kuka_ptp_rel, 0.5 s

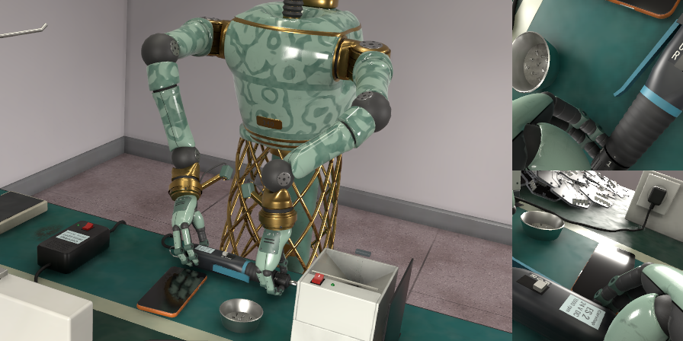R joints 95 -1 22 96 -6 41 9, 425 -1 21, 3 47 -88, 100 0 4, 34, tips 13 16 105, 18 62 105, 4 63 105. L joints 81 22 66 62 86 65 -141, 431 164 23, -55 17 -82, -83 0 56, 23, tips 13 -19 105, 18 -55 105, 4 -55 105. Torso joints 679. Camera 1486 514 628, -87 -34 -34, -39 91 9

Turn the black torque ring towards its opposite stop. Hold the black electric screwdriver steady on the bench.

R: PTP_REL {A1 -0.23, A2 -0.02, A3 -0.01, A4 -0.30, A5 -0.07, A6 -0.10, A7 0.02}
R: GRIP(17.8)
R: SET_thumb({thumb_x 1.0, thumb_y 9.3, thumb_z -3.4})
R: SET_index({index_x -0.9, index_y -6.9, index_z -2.3})
R: SET_middle({middle_x 0.0, middle_y -4.2, middle_z -0.7})
L: PTP_REL {A1 2.06, A2 7.22, A3 -2.21, A4 18.00, A5 -16.07, A6 -5.44, A7 18.13}
L: GRIP(5.1)
L: SET_thumb({thumb_x 1.2, thumb_y -16.0, thumb_z -7.1})
L: SET_index({index_x -0.4, index_y 10.5, index_z -4.7})
L: SET_middle({middle_x 0.0, middle_y 5.2, middle_z -2.8})
